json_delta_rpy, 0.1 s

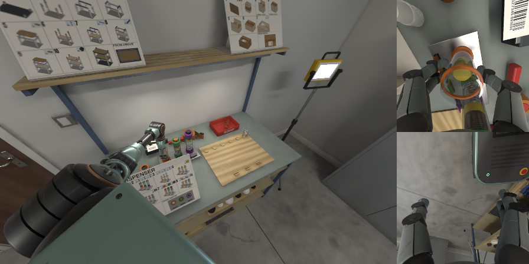R 74 -277 641, 14 -4 -99, 5 100 -4, 126, tips 0 -75 146, 12 74 147, -12 74 147. L 452 574 955, 0 0 -100, 72 70 0, 52, tips 0 35 145, 12 -34 146, -12 -34 147. Base. Head 35 43. Camera 119 49 1699, 60 42 -69, 57 -82 0

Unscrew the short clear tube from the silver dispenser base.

{"left": {"position": {"x": 0.5, "y": -0.2, "z": -0.1}, "rotation": {"roll": -0.2, "pitch": 0.0, "yaw": -2.7}}}
